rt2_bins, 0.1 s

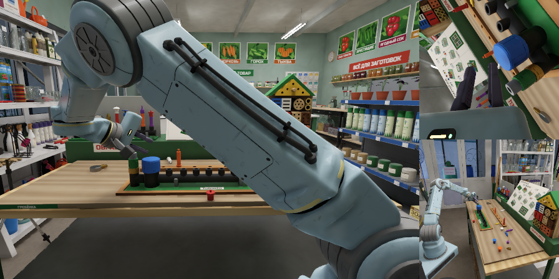R 609 -1 145, -5 -87 -49, 9 49 -87, 22. Base. Camera 42 324 288, 67 -72 -18, -73 -69 0

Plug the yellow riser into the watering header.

0 126 120 128 134 107 113 177 128 128 128
